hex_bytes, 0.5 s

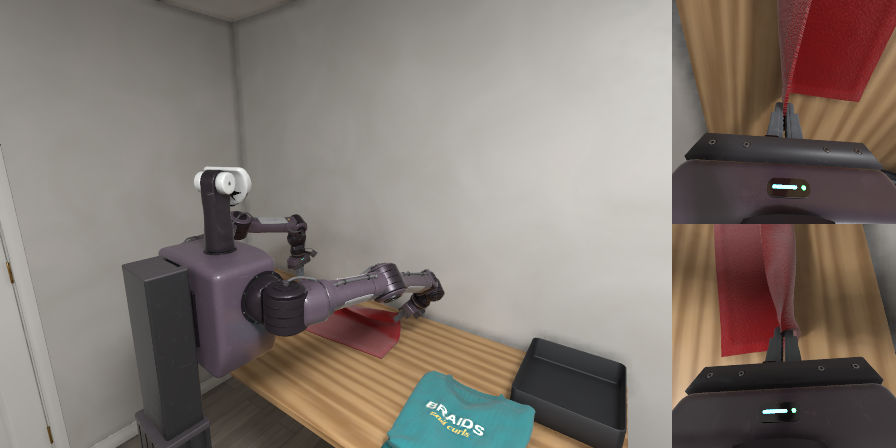R 237 679 1222, -49 76 42, 63 -2 77, 3. L -168 644 1530, 6 99 10, -57 12 -81, 3. Base. Camera 779, 0 24 97, 100 0 0

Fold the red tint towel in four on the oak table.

81E6BF7B19467D293FFFF7FD9D37A09088117FFFFF800800800
